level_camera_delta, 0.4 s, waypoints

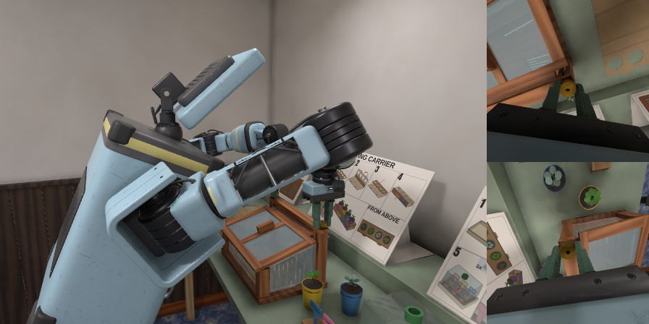R 219 380 892, 0 100 0, -91 0 -42, 27. L 111 377 1158, 0 100 0, 23 0 97, 27. Base. Camera 580, 0 22 97, 100 0 0

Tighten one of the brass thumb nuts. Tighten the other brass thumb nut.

R499501501500463500515 L500501501500464500515 B500500500
